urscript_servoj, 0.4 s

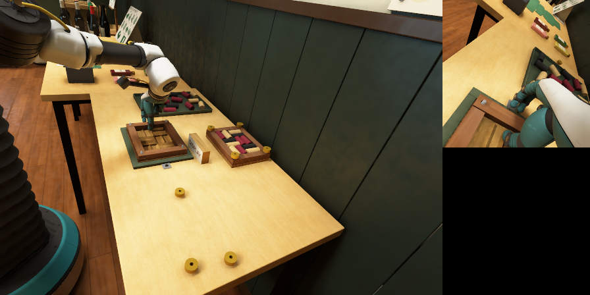R joints -1 49 77 85 -64 -69, 360 -465 30, -2 2 -100, 67 74 0, 38, tips 15 20 124, 24 74 126, 7 73 125, -10 41 65, -22 39 59. Torso joints 442. Base. Camera -246 -916 430, 81 24 -53, 37 -92 15
servoj([-0.0244, 0.8489, 1.3365, 1.4861, -1.1203, -1.2035])
rq_move(153)
set_thumb([0.015, 0.020, 0.124])
set_index([0.024, 0.074, 0.126])
set_middle([0.007, 0.073, 0.125])
set_ring([-0.010, 0.041, 0.065])
set_little([-0.022, 0.039, 0.059])
set_torso([0.442])
set_base([0.000, 0.000, 0.0000])

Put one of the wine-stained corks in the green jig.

servoj([-0.0866, 0.9432, 1.4514, 1.5484, -1.0932, -1.1168])
rq_move(152)
set_ring([-0.010, 0.041, 0.066])
set_little([-0.021, 0.039, 0.059])
set_base([0.000, 0.000, 0.0001])
